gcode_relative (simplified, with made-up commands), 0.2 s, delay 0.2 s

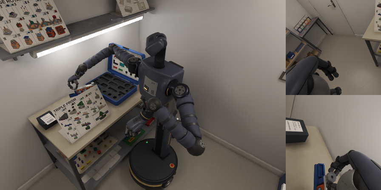R 421 -638 210, 1 0 -100, 74 -67 1, 17, tips 14 32 124, 23 64 125, 6 64 125, -10 43 56, -22 42 51. L 437 202 389, 0 0 -100, -94 34 1, 21, tips 15 -29 125, 24 -65 125, 7 -65 125, -10 -41 66, -21 -39 60. Base. Camera 838 694 1192, -53 -56 -64, -74 67 2

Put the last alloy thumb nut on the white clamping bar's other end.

T1 G91 G1 X1.3 Y-0.5 Z-0.7 A-0.1 B0.0 C-22.9 S2.4
T2 G91 G1 X0.0 Y0.0 Z0.0 A0.0 B0.0 C0.0 S21.5
